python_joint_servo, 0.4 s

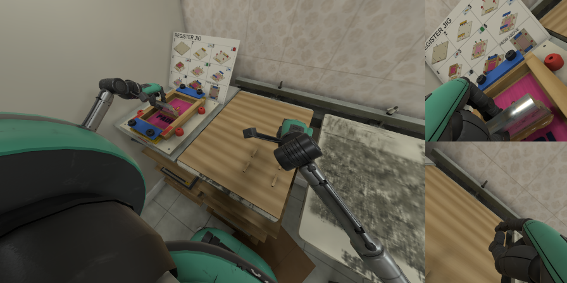R joints 39 14 -56 115 -11 -87 54, 484 48 897, 34 2 -94, 94 6 34, 0, tips 33 78 95, 29 110 122, 5 40 64, -10 38 58, -22 38 55. L joints -13 48 41 104 62 -59 -16, 437 574 894, 24 7 -97, -97 -3 -25, 5, tips 16 -28 123, 24 -48 125, 6 -48 123, -10 -43 56, -22 -42 51. Torso joints 229. Base. Head 33 44. Camera 108 64 1278, 51 38 -77, 54 -84 -6
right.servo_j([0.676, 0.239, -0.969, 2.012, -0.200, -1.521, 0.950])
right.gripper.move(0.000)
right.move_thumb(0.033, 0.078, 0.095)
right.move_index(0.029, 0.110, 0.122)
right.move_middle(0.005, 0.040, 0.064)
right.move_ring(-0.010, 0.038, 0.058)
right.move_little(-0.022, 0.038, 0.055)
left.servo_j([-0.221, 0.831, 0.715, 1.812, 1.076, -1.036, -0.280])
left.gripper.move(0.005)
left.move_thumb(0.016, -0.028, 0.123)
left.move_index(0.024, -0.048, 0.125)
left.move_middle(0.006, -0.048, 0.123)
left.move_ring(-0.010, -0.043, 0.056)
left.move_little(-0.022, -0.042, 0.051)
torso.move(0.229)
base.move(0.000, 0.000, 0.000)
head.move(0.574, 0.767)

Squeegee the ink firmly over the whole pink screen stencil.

right.servo_j([0.679, 0.234, -0.970, 2.008, -0.201, -1.523, 0.949])
right.move_index(0.028, 0.109, 0.122)
right.move_ring(-0.010, 0.037, 0.059)
right.move_little(-0.022, 0.038, 0.054)
left.servo_j([-0.291, 0.782, 0.784, 1.855, 1.089, -1.079, -0.310])
left.gripper.move(0.000)
left.move_thumb(0.019, -0.059, 0.111)
left.move_index(0.017, -0.028, 0.115)
left.move_middle(0.005, -0.034, 0.115)
